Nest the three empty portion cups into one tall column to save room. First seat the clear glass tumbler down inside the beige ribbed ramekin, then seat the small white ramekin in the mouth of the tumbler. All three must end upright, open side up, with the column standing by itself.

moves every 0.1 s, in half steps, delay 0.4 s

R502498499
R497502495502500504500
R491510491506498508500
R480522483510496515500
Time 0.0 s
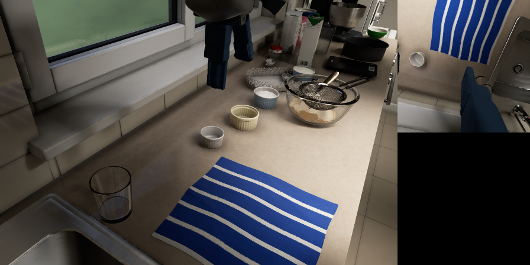C534 R512552365500600500446500416090e580437321

R469534478513494520500
R460542473515492526500
R453548470520490530500
R451550466521490532500
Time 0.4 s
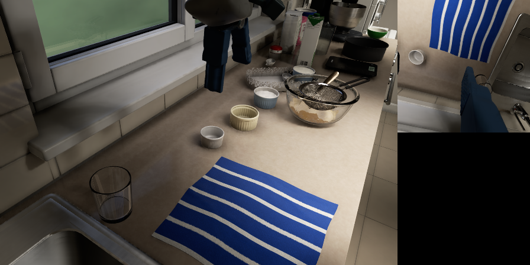C534 R510553365496600502447500415090e580437320

R451552465520490535500
R449552465518490536500
R450552467518490536500
R449552465515492535500
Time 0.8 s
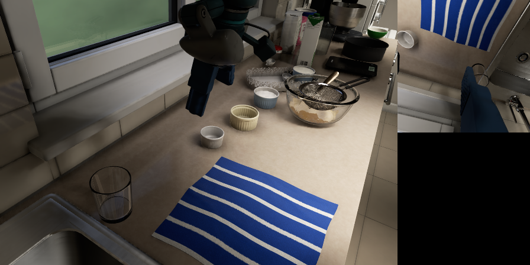C534 R502563359478597513452500412090e578436317

R448552464515492535500
R449552461516490537500
R450550463516490537500
R455546465514492536500
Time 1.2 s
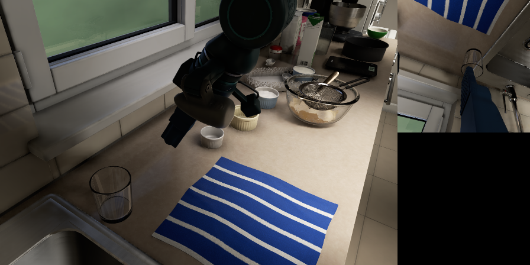C534 R491574353455587522458501409090e572440315

R460542469510492533500
R469534475509494527500
R478522484505496520500
R488510490504498512500
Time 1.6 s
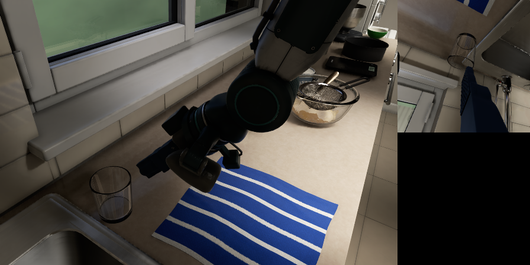C534 R481585345434571527463501407090e561450314

R497502495501498506500
R502498499
hold
hold
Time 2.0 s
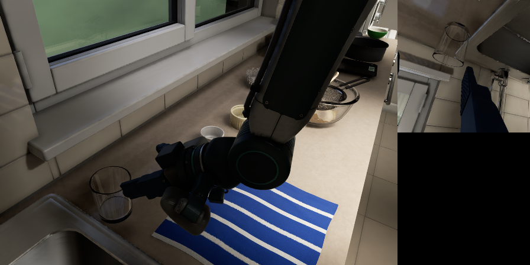C534 R474591341423557528466500406090e551463314

hold
hold
R504494500
hold
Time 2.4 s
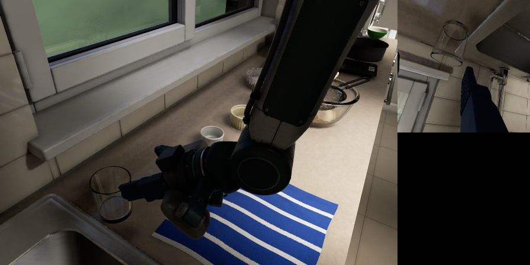C534 R474592341422556527467500406090e550464314

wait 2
R493512504
R483530506
R470552511
R458562515
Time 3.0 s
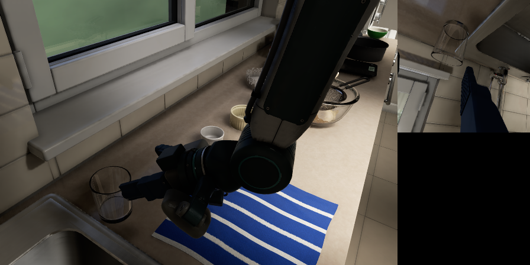C534 R475591341422556527467500406090e551464314

R451556518
R449540519
R454522519
R462512517500500500460
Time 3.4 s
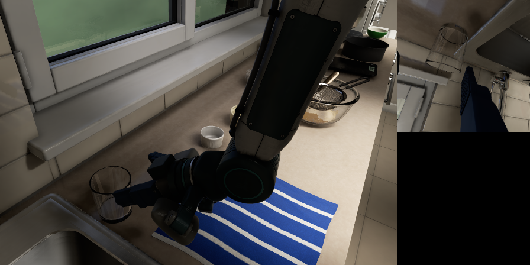C534 R470599342422556527467500406090e547470315

R475504513500500500460
R489500505500500500460
R498496501500500500460
R502496499500500500490
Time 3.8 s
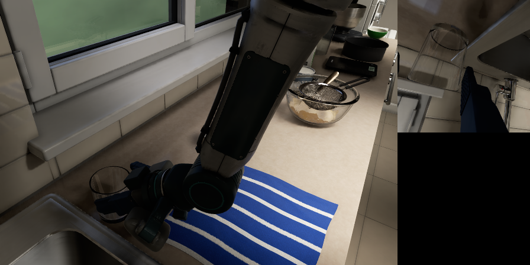C534 R459607346422556527467500406090e543482317

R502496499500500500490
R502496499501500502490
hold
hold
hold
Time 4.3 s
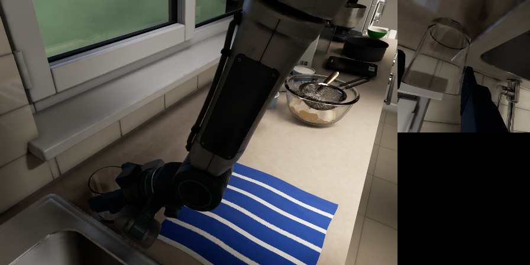C534 R456608347422556527467500406085e542484317

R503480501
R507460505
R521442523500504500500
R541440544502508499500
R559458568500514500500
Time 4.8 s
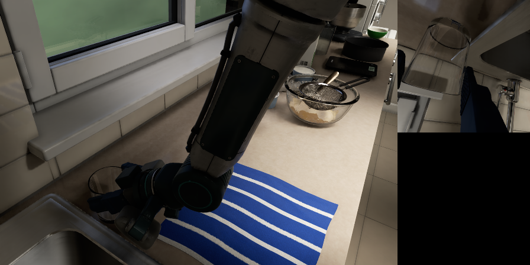C534 R456608347422556527467500406085e542484317

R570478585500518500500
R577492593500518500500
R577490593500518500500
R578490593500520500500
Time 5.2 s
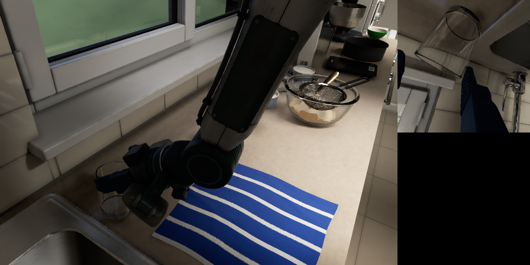C534 R461597353423556530464500407085e546475319

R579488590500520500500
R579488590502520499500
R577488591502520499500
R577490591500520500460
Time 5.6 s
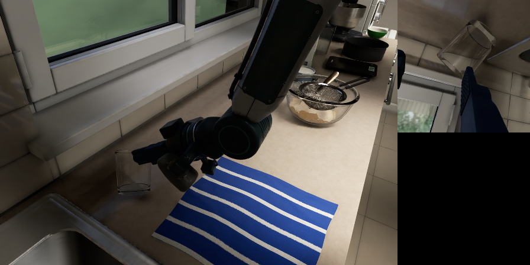C534 R474595369426556538454500411084e553471328

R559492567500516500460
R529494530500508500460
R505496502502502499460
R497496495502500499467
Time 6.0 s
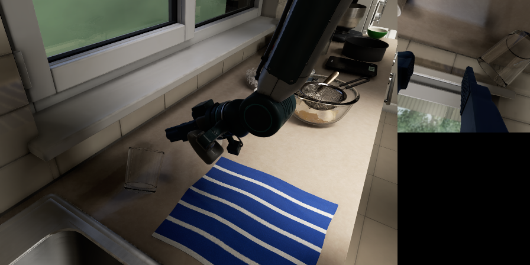C534 R491593391433556549441500419075e560468338

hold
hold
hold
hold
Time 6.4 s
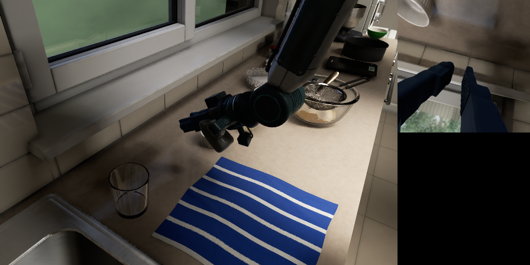C534 R496593397436556552437500422006e564468342

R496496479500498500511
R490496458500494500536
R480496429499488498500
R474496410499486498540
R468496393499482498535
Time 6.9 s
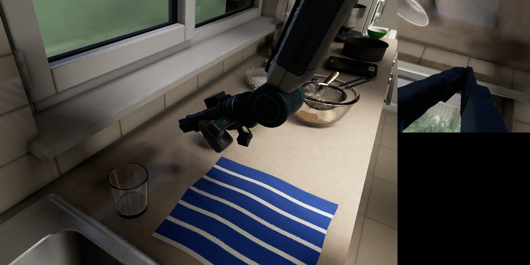C534 R496593397436556552437500422000e564468342

R466498385500482500534
R465498383500480500500
R465498383498480501511
R467496391499480503500
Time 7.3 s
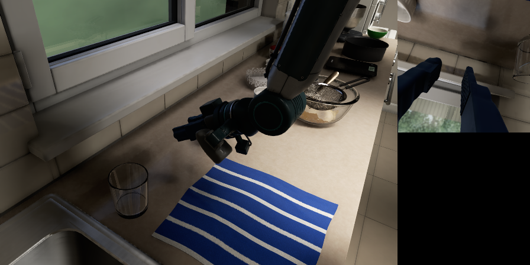C534 R493592385433557548442500418042e561466337

R473496402501482502505
R480496425501486502500
R487496448499490503500
R495498473498494501500
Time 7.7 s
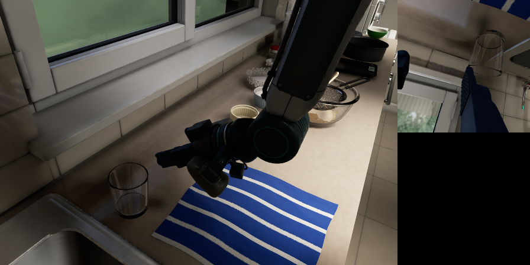C534 R486593361427557538453500412085e555464325

hold
R503496501500498500500
hold
hold
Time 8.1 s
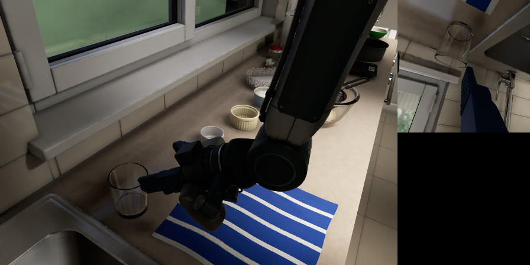C534 R481592345423556532462500407090e552464317

R495512503
R483530506
R470550511
R461558515
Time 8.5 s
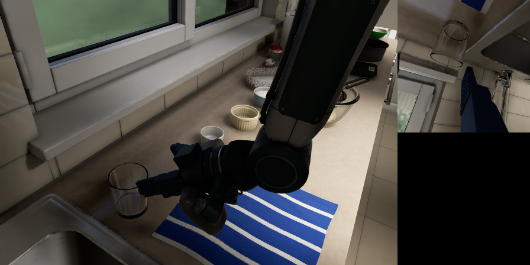C534 R481592344423556530464500407090e552464317

R454552519
R453538522
R455522521
R462512517500500500460
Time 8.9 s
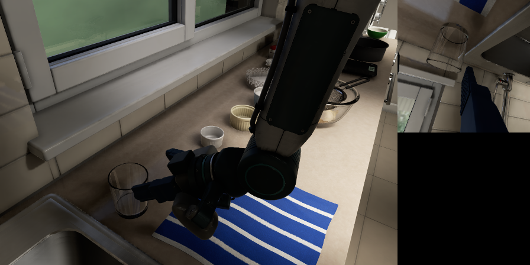C534 R477598345423556530464500407090e549470318

R477504512500500500460
R489498505500500500460
R498498501500500500460
R500498500500500500490
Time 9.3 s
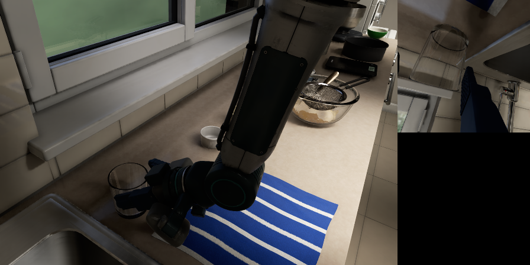C534 R468607349423556530464500407090e544480320

R502498499500500500490
R503498501500500500490
hold
hold
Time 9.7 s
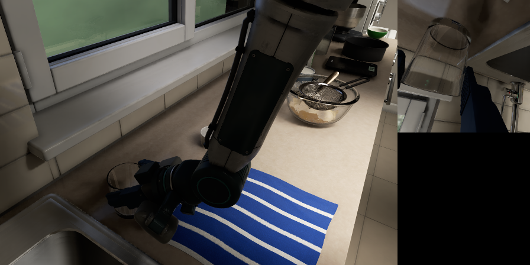C534 R464608351423556530464500407084e544482320

hold
R503478501
R506460504
R520440526501504502500
R542442548500510500500
R560454575500514500500
R572474589500518500500
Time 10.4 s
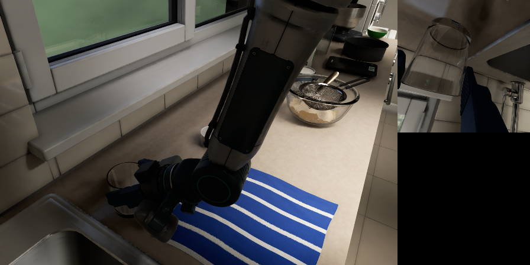C534 R464606351423556530464500407084e544482320

R577486598501520502500
R577488598503520501500
R578486595502520499500
R578486595502522499500
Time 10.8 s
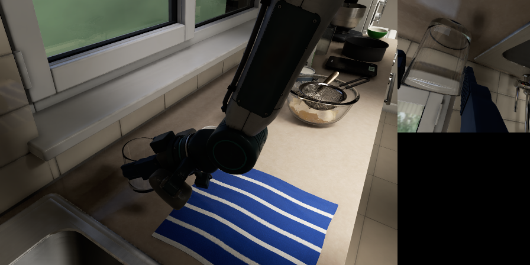C534 R470597360425557534458499409084e550472324

R578486595500522500500
R577486593502520499500
R577486593502520499500
R577486593502522499500
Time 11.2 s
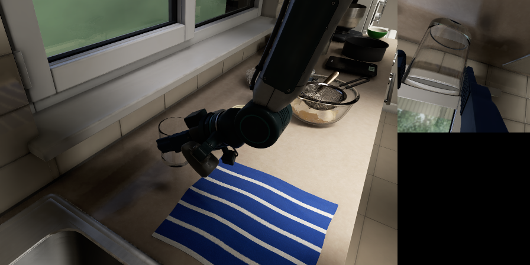C534 R487595382431556545445499416084e557469334

R578486595500522500500
R577486593502520499500
R578486593502520499500
R578486593502520499500
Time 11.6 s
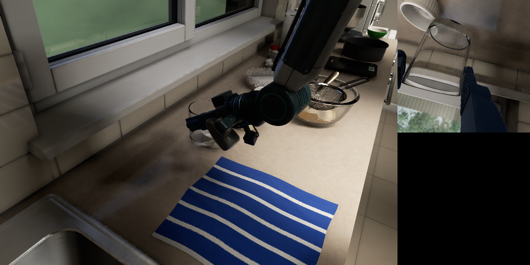C534 R502593402438556554434499425084e566467344

R577490593502520499500
R575494590502520499500
R572496585502518499500
R564498573500516500500
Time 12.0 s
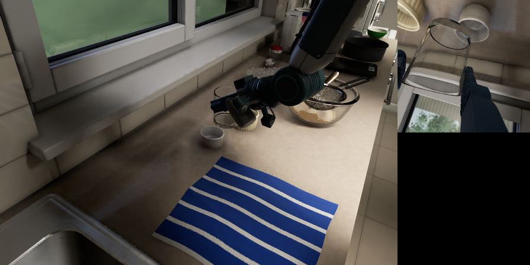C534 R517591422446556563424499435084e575467353

R545512549500510500500
R523522524502506499500
R507516505
R501504497
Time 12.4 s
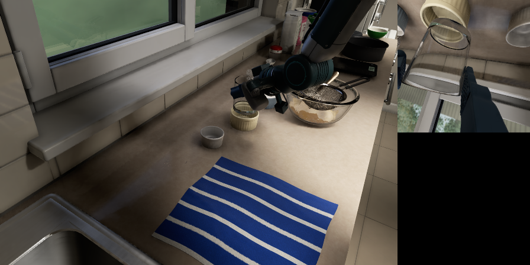C534 R532591441455556569416500445084e583468360

hold
hold
hold
hold
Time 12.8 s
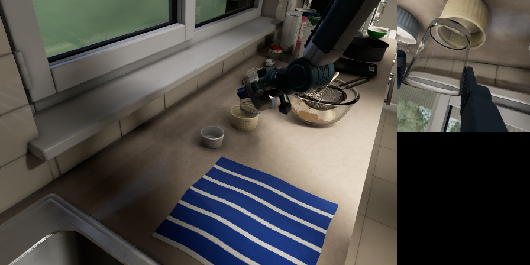C534 R536595446457556571414500448084e586473364

R500494496
R499494494
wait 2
R501496497
hold
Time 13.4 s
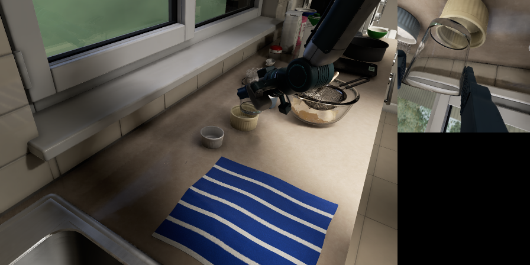C534 R536594446457556571414500448084e586473364

R496496497
R486496498
R481498498
R482502500
R488510499
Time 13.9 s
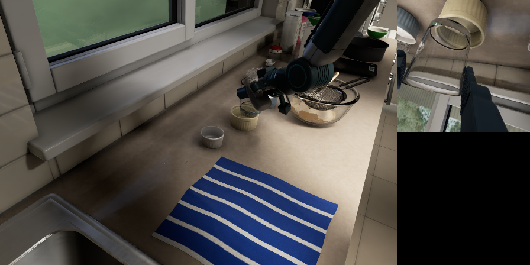C534 R536594446457556571414500448084e586473364

R495522498
R500532496
R501536497
R502534495
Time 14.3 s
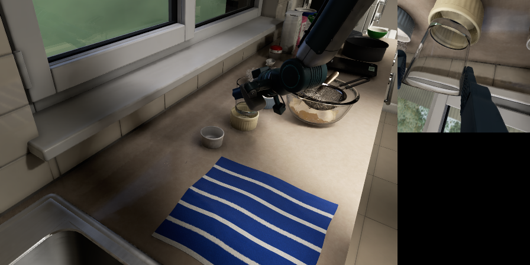C534 R532595446457556571414500448084e584474364

R500526496
R501516497500500500510
R501508497
R503502496
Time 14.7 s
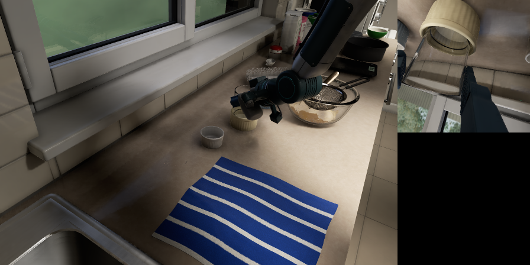C534 R532603446457556571414500448084e582480365

hold
hold
hold
hold
